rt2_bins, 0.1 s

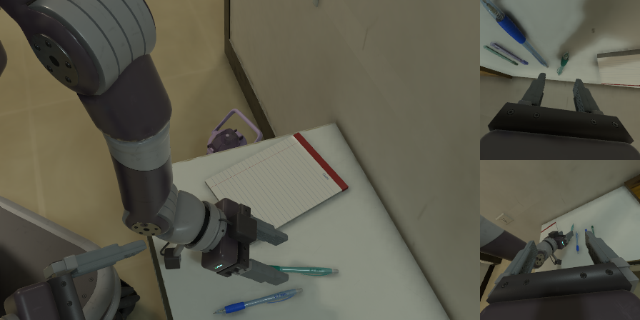R 445 23 259, 43 80 -42, 71 -59 -38, 94. L 516 223 50, 71 33 -62, -41 91 1, 55. Camera 605 -106 751, -25 54 -80, 89 45 2

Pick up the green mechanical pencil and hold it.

0 128 128 128 128 128 128 0 128 128 128 128 128 128 106
